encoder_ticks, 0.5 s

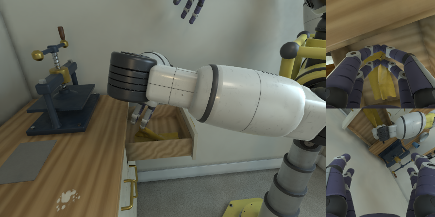R joints 159 10 -123 81 -27 60 136, 654 87 1360, 39 42 -82, -20 91 37, 202, tips 29 -117 235, 29 116 235, -29 116 235, -29 -116 235. L joints 105 36 -110 105 -104 84 6, 767 315 780, 30 27 -91, 45 -88 -11, 0, tips 30 10 235, 29 -10 236, -29 -11 236, -29 14 235. Torso joints 483. Camera 82 948 1350, 56 -69 -46, -78 -62 -1
3854,2164,653,2969,1738,2734,3598,202,29,-117,235,29,116,235,-29,116,235,-29,-116,235,3243,2457,793,3243,860,3006,2113,0,30,10,235,29,-10,236,-29,-11,236,-29,14,235,483

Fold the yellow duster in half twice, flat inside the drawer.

3854,2163,653,2969,1738,2733,3598,202,29,-117,235,29,116,235,-29,116,235,-29,-116,235,3245,2454,753,3282,798,3050,2279,0,30,1,231,29,4,230,-29,2,230,-29,2,230,483
